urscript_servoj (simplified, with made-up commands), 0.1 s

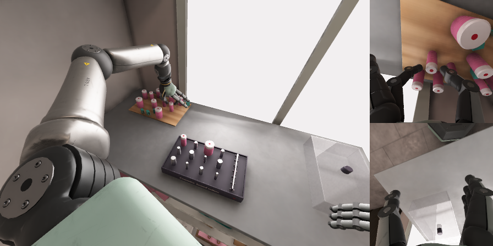R joints 129 48 -124 122 -74 20 69, 453 -252 149, 0 0 -100, 0 100 0, 126, tips 0 -75 145, 23 74 147, 0 74 147, -23 74 147. L joints 110 60 -124 66 -67 11 33, 608 581 75, 20 7 -98, -42 91 -3, 35, tips 0 27 145, 23 -102 129, 0 -25 146, -23 -103 129. Torso joints 638. Base. Head 40 44. Camera 118 54 589, 55 47 -69, 65 -76 0
right: servoj([2.2580, 0.8328, -2.1657, 2.1273, -1.2870, 0.3444, 1.2087])
right: rq_move(0)
right: set_thumb([0.000, -0.075, 0.145])
right: set_index([0.023, 0.074, 0.147])
right: set_middle([0.000, 0.074, 0.147])
right: set_ring([-0.023, 0.074, 0.147])
left: servoj([1.9149, 1.0431, -2.1648, 1.1481, -1.1662, 0.1857, 0.5677])
left: rq_move(185)
left: set_thumb([0.000, 0.027, 0.145])
left: set_index([0.023, -0.102, 0.129])
left: set_middle([0.000, -0.025, 0.146])
left: set_ring([-0.023, -0.103, 0.129])
set_torso([0.638])
set_base([0.000, 0.000, 0.0000])
set_head([0.7027, 0.7613])

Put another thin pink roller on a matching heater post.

right: servoj([2.2592, 0.8333, -2.1653, 2.1277, -1.2879, 0.3455, 1.2086])
left: servoj([1.9146, 1.0412, -2.1797, 1.1526, -1.1494, 0.1896, 0.5757])
left: rq_move(204)
left: set_thumb([0.000, 0.022, 0.144])
left: set_middle([0.000, -0.022, 0.146])
set_base([0.000, 0.000, 0.0001])
